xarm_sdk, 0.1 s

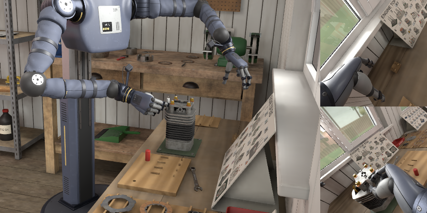R 453 -11 157, 46 82 -34, 88 -48 1, 1, tips 13 35 124, 21 58 126, 6 45 63, -10 41 57, -21 41 51. L 555 331 208, -1 0 -100, -100 4 1, 94, tips 15 8 124, 24 -101 125, 6 -101 125, -10 -41 66, -21 -39 60. Base. Camera 1395 -1183 608, -61 74 -29, 76 65 4
right.set_servo_cartesian([453.1, -10.5, 156.6, 178.2, -70.3, 63.0])
right.set_gripper_position(12)
right.move_thumb(13.3, 35.3, 123.5)
right.move_index(21.0, 58.3, 125.6)
right.move_middle(6.3, 44.9, 63.0)
right.move_ring(-10.1, 41.4, 56.8)
right.move_little(-21.4, 40.9, 51.4)
left.set_servo_cartesian([555.0, 331.3, 207.9, 179.6, -0.2, -92.3])
left.set_gripper_position(831)
left.move_thumb(15.2, 7.6, 124.4)
left.move_index(24.2, -101.1, 125.2)
left.move_middle(6.4, -101.5, 125.3)
left.move_ring(-10.2, -40.6, 66.4)
left.move_little(-21.3, -39.4, 59.6)
base.move(0.0, 0.0, 0.0)

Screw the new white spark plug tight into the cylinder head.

right.set_servo_cartesian([452.0, -10.1, 154.4, 179.6, -70.1, 54.2])
right.set_gripper_position(0)
right.move_thumb(25.3, 56.3, 115.5)
right.move_index(19.4, 36.8, 115.7)
right.move_middle(6.3, 45.0, 62.9)
right.move_ring(-10.1, 42.4, 55.8)
right.move_little(-21.2, 41.6, 50.7)
left.set_servo_cartesian([555.1, 331.2, 207.6, 179.6, -0.3, -92.3])
left.move_thumb(15.3, 7.1, 124.4)
left.move_index(24.1, -100.8, 125.2)
left.move_middle(6.4, -100.8, 125.3)
left.move_little(-20.8, -39.1, 59.3)
base.move(-0.1, 0.0, 0.0)
